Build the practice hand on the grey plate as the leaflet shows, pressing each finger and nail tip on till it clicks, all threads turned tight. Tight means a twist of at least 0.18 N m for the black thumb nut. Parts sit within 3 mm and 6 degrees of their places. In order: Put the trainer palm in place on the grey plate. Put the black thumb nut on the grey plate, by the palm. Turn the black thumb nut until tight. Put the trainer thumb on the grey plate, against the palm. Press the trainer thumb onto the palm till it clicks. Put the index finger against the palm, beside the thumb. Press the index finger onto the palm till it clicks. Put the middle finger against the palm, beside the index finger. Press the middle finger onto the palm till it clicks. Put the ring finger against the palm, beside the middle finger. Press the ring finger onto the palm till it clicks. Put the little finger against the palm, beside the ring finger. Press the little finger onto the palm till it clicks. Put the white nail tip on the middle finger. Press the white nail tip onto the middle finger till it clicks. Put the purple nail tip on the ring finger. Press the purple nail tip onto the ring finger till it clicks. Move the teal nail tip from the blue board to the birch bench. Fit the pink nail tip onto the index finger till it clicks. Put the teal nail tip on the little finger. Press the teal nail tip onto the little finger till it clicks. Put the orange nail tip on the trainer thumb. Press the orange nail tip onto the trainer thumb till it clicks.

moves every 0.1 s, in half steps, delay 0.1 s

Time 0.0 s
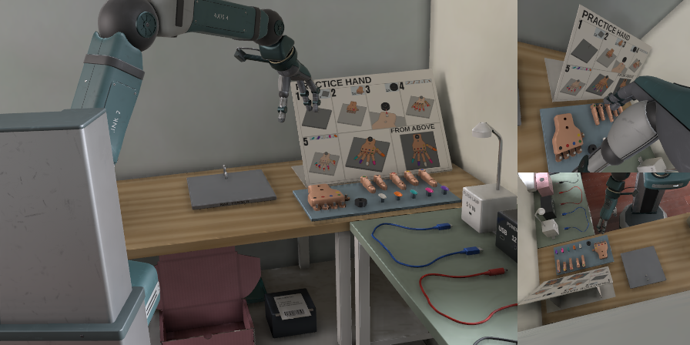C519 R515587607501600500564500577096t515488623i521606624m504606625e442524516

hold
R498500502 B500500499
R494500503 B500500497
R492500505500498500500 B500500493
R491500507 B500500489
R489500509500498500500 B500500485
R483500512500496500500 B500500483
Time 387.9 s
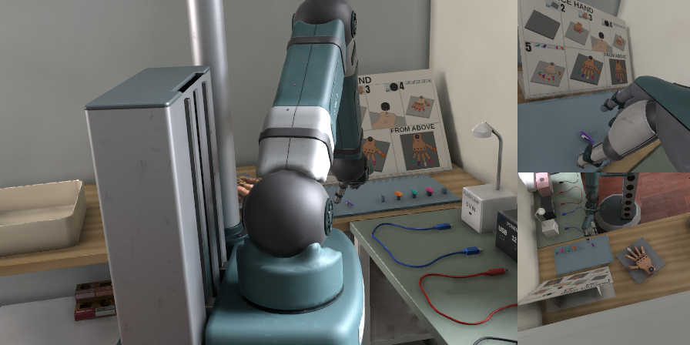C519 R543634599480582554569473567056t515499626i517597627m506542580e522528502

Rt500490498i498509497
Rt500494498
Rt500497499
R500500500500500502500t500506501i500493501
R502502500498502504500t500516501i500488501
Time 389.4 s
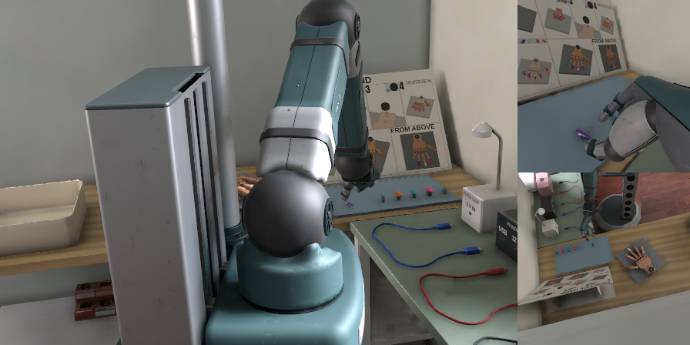C519 R546636600472580554579488559015t515526625i515566626m506544575e524529503

R508504499499508510500t500511500i500494500
R508504499499508508500t500504500i501495500
R508504499499506508500
R508504499497508508500t500504498i501493498m500500499
R508504499497508510500t500503500i500499500
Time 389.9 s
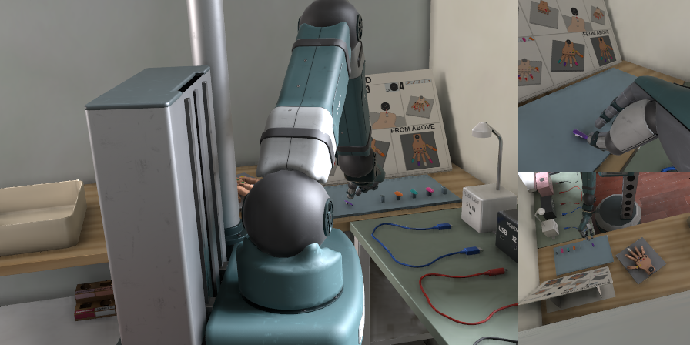C519 R548637599469578554584495554001t515534624i516556626m506544574e524529503

R508504499499508510500
R506504499499508510500
R506504499499508508500m500500501
R506504499497506508500
R506504499
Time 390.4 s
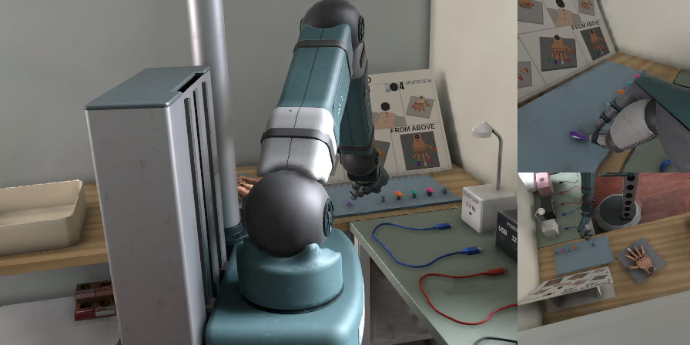C519 R549638600466576555587504549000t515537625i516557626m506544574e525530503

R502500500500502502500
hold
hold
R496504502513508507500t500506500i501494500
R490508505523514516500
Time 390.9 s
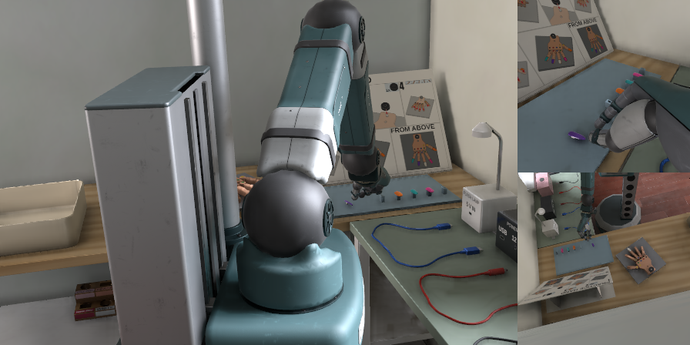C519 R549638600466574558589504546000t515538625i516556626m506544575e525530503

R489510509519512514500i500495499
R491508513t500503499i500496499m500500499
R493506515504500502500i500496499m500500498
R493506515t500503499m500500497
R493506513500500502500t500503499
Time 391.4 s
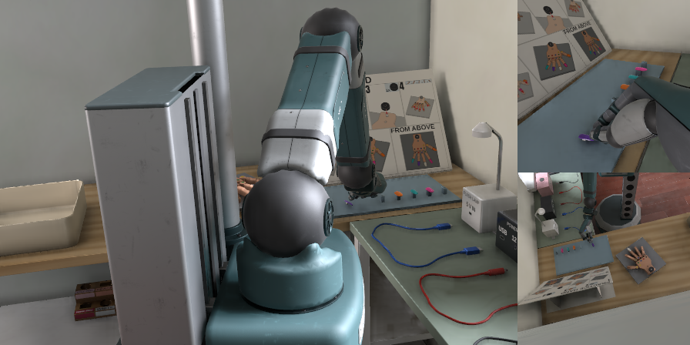C519 R547640603464566566590506542000t515541625i516552626m506544573e525534506

R495508510500500502500
R495506508
R495506508
R497504506
R498504504500500500500
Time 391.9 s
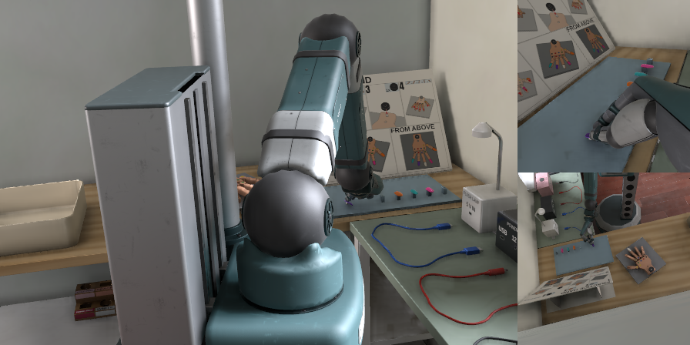C519 R546642606463565566590507543000t515540625i516552626m506544572e524536508

hold
R498502500
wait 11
Rt500503499
hold
hold
hold
hold
hold
hold
hold
hold
hold
Ri500498499
hold
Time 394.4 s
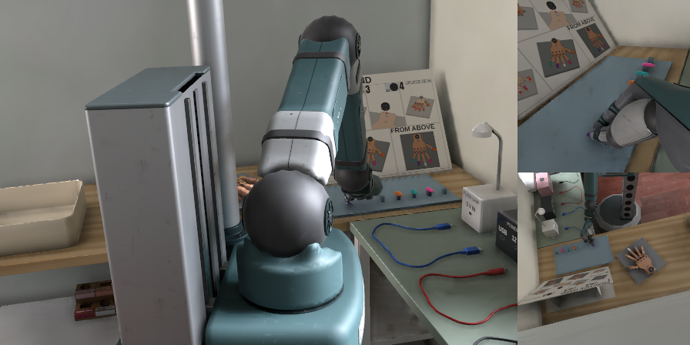C519 R546642606463565566590507543000t515540625i517552626m506544572e524537508

Rt500503499
Rt500503499i500501500
Rt500503499m500500501
Rm500500502
Rt500503499
hold
Rm500500501
hold
hold
hold
Ri500502500
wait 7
Rt500503499
hold
R498502500
R498504500
